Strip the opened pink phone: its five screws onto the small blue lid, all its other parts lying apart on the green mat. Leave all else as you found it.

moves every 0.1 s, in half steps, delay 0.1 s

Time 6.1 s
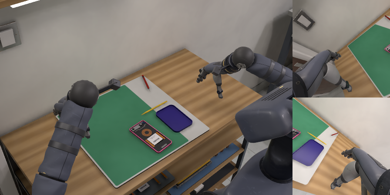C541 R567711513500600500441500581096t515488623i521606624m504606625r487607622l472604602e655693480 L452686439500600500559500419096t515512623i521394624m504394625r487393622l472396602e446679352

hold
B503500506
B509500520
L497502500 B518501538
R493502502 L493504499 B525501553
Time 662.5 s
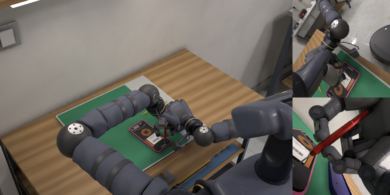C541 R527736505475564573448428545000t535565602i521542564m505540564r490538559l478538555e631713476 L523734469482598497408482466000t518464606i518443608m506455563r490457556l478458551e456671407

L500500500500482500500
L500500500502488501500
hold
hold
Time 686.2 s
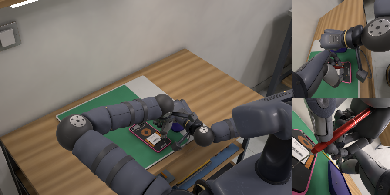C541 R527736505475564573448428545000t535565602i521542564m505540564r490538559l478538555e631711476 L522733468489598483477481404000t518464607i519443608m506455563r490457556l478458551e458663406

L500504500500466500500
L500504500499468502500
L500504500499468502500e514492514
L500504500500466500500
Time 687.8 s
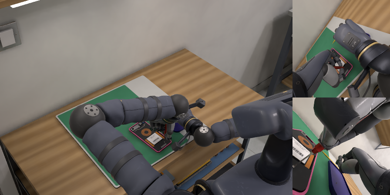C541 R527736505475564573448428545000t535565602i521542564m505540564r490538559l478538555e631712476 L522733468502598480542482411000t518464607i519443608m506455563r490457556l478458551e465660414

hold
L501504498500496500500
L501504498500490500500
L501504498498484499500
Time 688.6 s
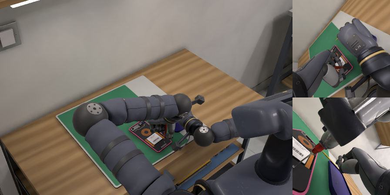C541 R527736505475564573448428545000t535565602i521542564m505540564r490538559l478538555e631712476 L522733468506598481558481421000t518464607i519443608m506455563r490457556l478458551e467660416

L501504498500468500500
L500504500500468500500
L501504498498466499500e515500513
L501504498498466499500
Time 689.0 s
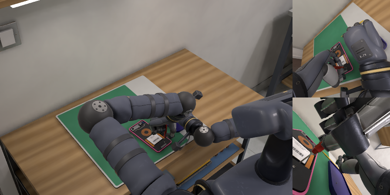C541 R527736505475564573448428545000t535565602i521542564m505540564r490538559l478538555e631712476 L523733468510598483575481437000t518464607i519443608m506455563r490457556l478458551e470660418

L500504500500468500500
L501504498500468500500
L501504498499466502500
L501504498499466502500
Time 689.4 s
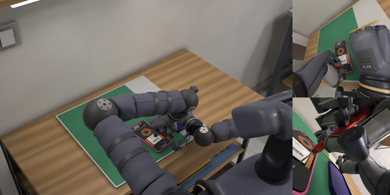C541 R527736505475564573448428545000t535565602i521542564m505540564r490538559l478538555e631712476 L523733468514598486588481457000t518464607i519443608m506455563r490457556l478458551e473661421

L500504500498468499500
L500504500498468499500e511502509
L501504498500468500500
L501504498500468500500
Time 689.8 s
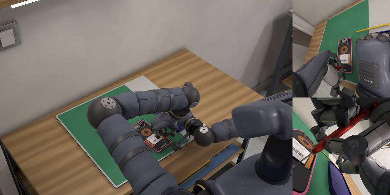C541 R527736505475564573448428545000t535565602i521542564m505540564r490538559l478538555e631712476 L523733468517598490596481480000t518464607i519443608m506455563r490457556l478458551e475661423

L500504500500466500500
L500504500500466500500
L501504498498468499500
L501504498498476499500e509498505
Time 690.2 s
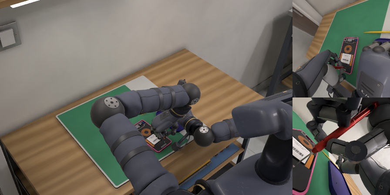C541 R527736505475564573448428545000t535565602i521542564m505540564r490538559l478538555e631712476 L523733468519598495598481504000t518464607i519443608m506455563r490457556l478458551e477662425

L500504500500484500500e512490505
L500504500499490502500
hold
hold
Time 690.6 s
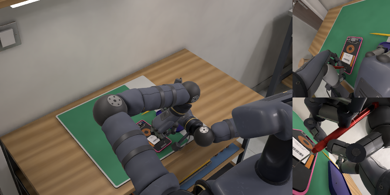C541 R527736505475564573448428545000t535565602i521542564m505540564r490538559l478538555e631712476 L523733468519598496597481515000t518464607i519443608m506455563r490457556l478458551e479661425

hold
hold
hold
hold
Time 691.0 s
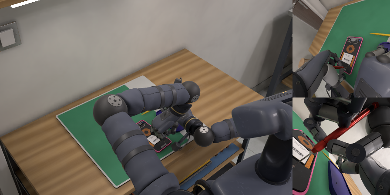C541 R527736505475564573448428545000t535565602i521542564m505540564r490538559l478538555e631712476 L523733468519598496597482515000t518464607i519443608m506455563r490457556l478458551e479661425

hold
hold
hold
hold
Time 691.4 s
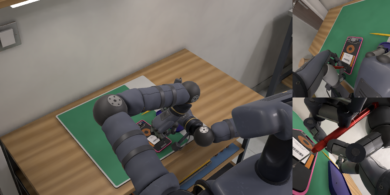C541 R527736505475564573448428545000t535565602i521542564m505540564r490538559l478538555e631712476 L523733468519598496597482515000t518464607i519443608m506455563r490457556l478458551e479661425

hold
L500502500
L500498500
L500496500
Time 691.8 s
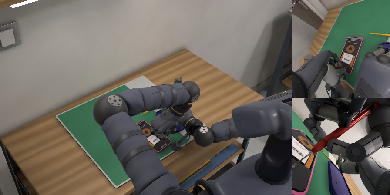C541 R527736505475564573448428545000t535565602i521542564m505540564r490538559l478538555e631712476 L523733468519598496597482515000t518464607i519443608m506455563r490457556l478458551e479661425

L500494500
L503492500
L503492500
hold
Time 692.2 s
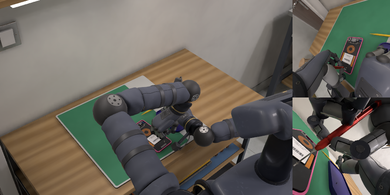C541 R527736505475564573448428545000t535565602i521542564m505540564r490538559l478538555e631712476 L523732468519598496597482515000t518464607i519443608m506455563r490457556l478458551e479661425

hold
hold
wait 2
R503498505 L500490500500512500500
R507494511 L499482502500526500500
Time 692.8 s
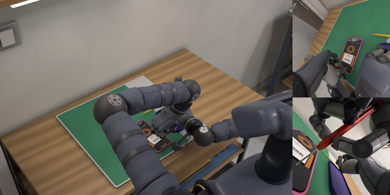C541 R527736505475564573448428545000t535565602i521542564m505540564r490538559l478538555e631712476 L523732468519598496597482515000t518464607i519443608m506455563r490457556l478458551e479660425

R513492521 L502478507500538500500
R517492530 L508482515500546500500e499482494
R524492540 L514488524500550500500e504486498
R526494547 L520496529500550500500e506496502
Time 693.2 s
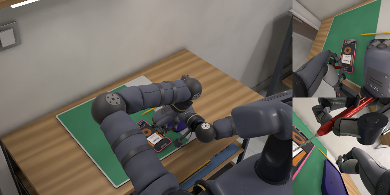C541 R530735509475564573448428545000t535565602i521542564m505540564r490538559l478538555e634710477 L524728469518598491598481489000t518464607i519443608m506455563r490457556l478458551e478657424

R528498551 L520500532501550498500e507498504
R529500553 L520500532501550498500
R530502551 L520500532500550500500
R530502548 L520500532502550501500
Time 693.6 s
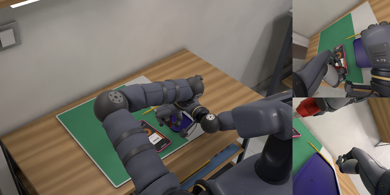C541 R536734520475564573448428545000t535565602i521542564m505540564r490538559l478538555e641707477 L528727476514598485586481453000t518464607i519443608m506455563r490457556l478458551e480657425

R525504542e518488500 L520500532502550501500
R520506535 L519500531500550500500
R514506524 L519500531501550498500
R508508515 L520498529501550498500
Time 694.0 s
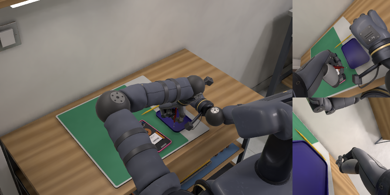C541 R541735530475564573448428545000t535565602i521542564m505540564r490538559l478538555e646705477 L532727483506598481563481424000t518464607i519443608m506455563r490457556l478458551e481658426

L520500529500550500500e505504504
R502502501 L518504528500548500500
L513512521501546498500
L507522514501542498500
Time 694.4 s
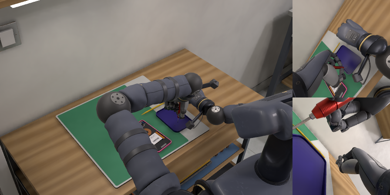C541 R542736532475564573448428545000t535565602i521542564m505540564r490538559l478538555e646705476 L536728490499598480530481407000t518464607i519443608m506455563r490457556l478458551e481660426

L499522507500534500500
L497518503500524500500
R500498500 L500514500
L501510498501504498500
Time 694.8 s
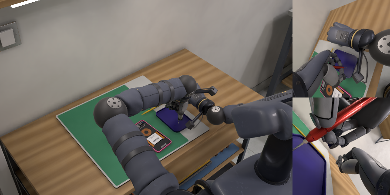C541 R542736532475564573448428545000t535565602i521542564m505540564r490538559l478538555e646705476 L537732492494598480505481402000t518464607i519443608m506455563r490457556l478458551e479665426

L499508502
L496506505
L495504506
L495504506
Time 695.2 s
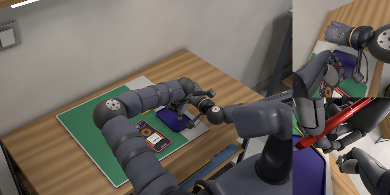C541 R542736532475564573448428545000t535565602i521542564m505540564r490538559l478538555e646705476 L536734492494598481503481402000t518464607i519443608m506455563r490457556l478458551e478666426

L495504506
L495502506
L494500508
L494498508
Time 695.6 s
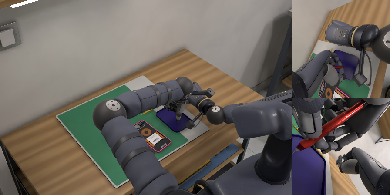C541 R542736532475564573448428545000t535565602i521542564m505540564r490538559l478538555e646705476 L535735494494598481503481402000t518464607i519443608m506455563r490457556l478458551e478667426

L494496508
L496492505
L497488503
L499484502e503486500
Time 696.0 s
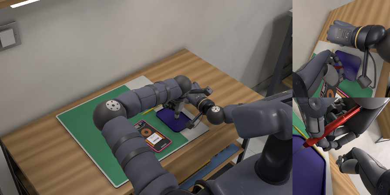C541 R542736532475564573448428545000t535565602i521542564m505540564r490538559l478538555e646705476 L534734495494598481503481402000t518464607i519443608m506455563r490457556l478458551e478667426

L500486500
L501490498
hold
hold
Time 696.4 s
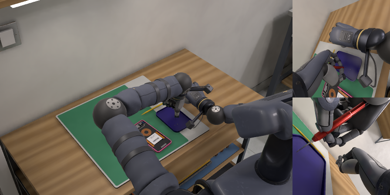C541 R542736532475564573448428545000t535565602i521542564m505540564r490538559l478538555e646705476 L534732495494598481503481402000t518464607i519443608m506455563r490457556l478458551e479665426

hold
L496490499500514500500
L490482497499532502500
L478486489500546500500
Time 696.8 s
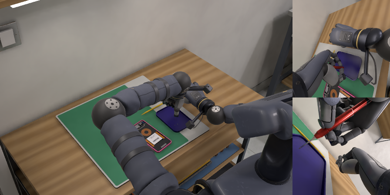C541 R542736532475564573448428545000t535565602i521542564m505540564r490538559l478538555e646705476 L533730495493598481496481402000t518464607i519443608m506455563r490457556l478458551e478665425

L466494482500556500500
R494496498 L457500480500560500500
R488494495 L457500480500562500500e457518467
R481494492 L458500481500564500500e463520469
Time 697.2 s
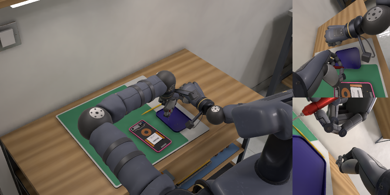C541 R541736531475564573448428545000t535565602i521542564m505540564r490538559l478538555e646705476 L525729492485598486456481412000t518464607i519443608m506455563r490457556l478458551e469668419

R475494490 L458498481500564500500e469526474
R463494485 L457500480500564500500e472526474
R456494484 L457500480500564500500e478526479
R451496480 L457500480500562500500e484520484
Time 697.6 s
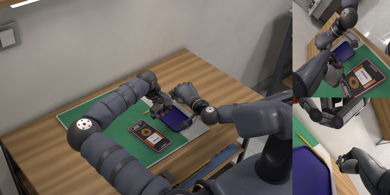C541 R535735529475564573448428545000t535565602i521542564m505540564r490538559l478538555e641705477 L516729488481598495420481442000t518464607i519443608m506455563r490457556l478458551e462673413

R447498479 L460500480500560500500
R447500479 L467504483500556500500t502492496i501506496
R447500479e448504501 L475506490500550500500
R450504479e449502499 L488510495499540502500
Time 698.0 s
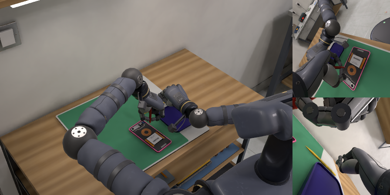C541 R524734525475564573448428545000t535565602i521542564m505540564r490538559l478538555e630708478 L508729484481598503404482481000t519464607i519443608m506455563r490457556l478458551e459677411

R454504483 L498512499499530502500
R463504485 L501510498500512500500
R469504487 L500506500500496500500
R478506489 L500504500500488500500
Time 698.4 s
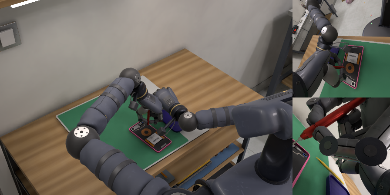C541 R514735521475564573448428545000t535565602i521542564m505540564r490538559l478538555e620709477 L507732484481598506402481497000t519464607i519443607m506455563r490457556l478458551e460679412

R487506494 L500502500500486500500
R494504498 L500502500500484500500
L500502500502484501500
L500502500502486501500
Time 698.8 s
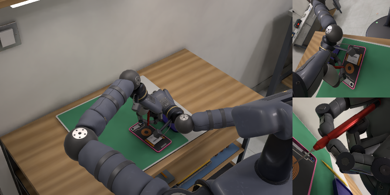C541 R511736520475564573448428545000t535565602i521542564m505540564r490538559l478538555e617710477 L507732484481598504403481486000t519464607i519443607m506455563r490457556l478458551e459680411

L500500500500490500500
L500500500500494500500
hold
hold
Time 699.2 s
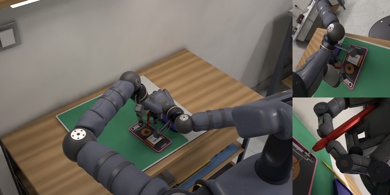C541 R511736520475564573448428545000t535565602i521542564m505540564r490538559l478538555e617710477 L507733484480598503404481480000t519464607i519443607m506455563r490457556l478458551e459679410

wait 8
Lt499492496i500505498
hold
hold
hold
L500492500
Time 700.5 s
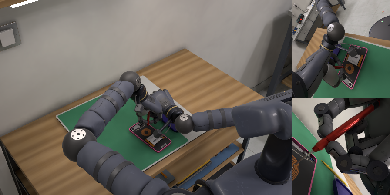C541 R511736520475564573448428545000t535565602i521542564m505540564r490538559l478538555e617710477 L507733484480598503404481480000t518464607i519443608m506455563r490457556l478458551e459679410

L496484502502496501500
L489486507507488504500
L484494510513480506500
L480500512516474508500e484486479
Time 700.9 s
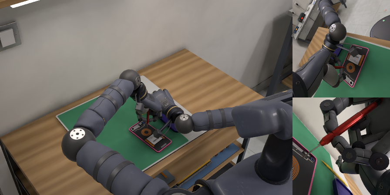C541 R511736520475564573448428545000t535565602i521542564m505540564r490538559l478538555e617710477 L506730485479598505405480476000t518464607i518443608m506455563r490457556l478458551e458678409

L480500515516474508500e487484481
L480500515516474508500e488486483
L480502515516474508500
L480500515518474507500
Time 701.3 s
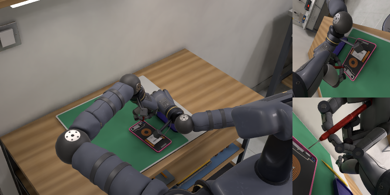C541 R511736520475564573448428545000t535565602i521542564m505540564r490538559l478538555e617710477 L501731488471595511413479455000t518464607i518443608m506455563r490457556l478458551e455675405

L479500513518476507500
L479502513516476508500
L480504515516476508500
L485510511514480509500
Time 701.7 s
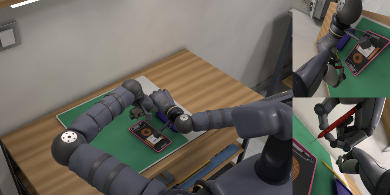C541 R511736520475564573448428545000t535565602i521542564m505540564r490538559l478538555e617710477 L496731491463591517425481437000t518464607i518443608m506455563r490457556l478458551e453674403

L491514508514486509500
L499518502511492506500
L500516497506498505500
L501512498
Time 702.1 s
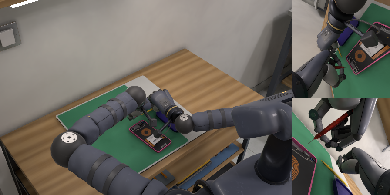C541 R511736520475564573448428545000t535565602i521542564m505540564r490538559l478538555e617710477 L494734493456587521433484427000t518464607i518443608m506455563r490457556l478458551e453675402

L501510498503500503500
L501508498502500501500
L500506500
L500502500498500499500
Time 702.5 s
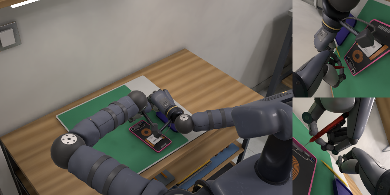C541 R511736520475564573448428545000t535565602i521542564m505540564r490538559l478538555e617710477 L494736493454586523434484427000t518464607i518443608m506455563r490457556l478458551e453676402

hold
L501502498497500497500
hold
hold
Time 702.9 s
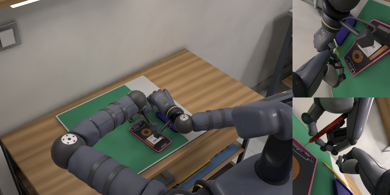C541 R511736520475564573448428545000t535565602i521542564m505540564r490538559l478538555e617710477 L494736493455587522433484427000t518464607i518443608m506455563r490457556l478458551e453677402

L501502498498500499500
hold
hold
L501502498498500499500t500493496
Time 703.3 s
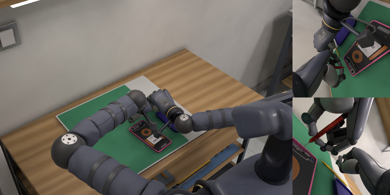C541 R511736520475564573448428545000t535565602i521542564m505540564r490538559l478538555e617710477 L494736493456587521433484427000t518464607i518443608m506455563r490457556l478458551e453677402

Lt500494497i501504498
Lt500495497i501503499
L501502498498500499500i500502499m501500502r500501501l501501501
L501502498497500497500t500496498m500501503r500501502l501501502
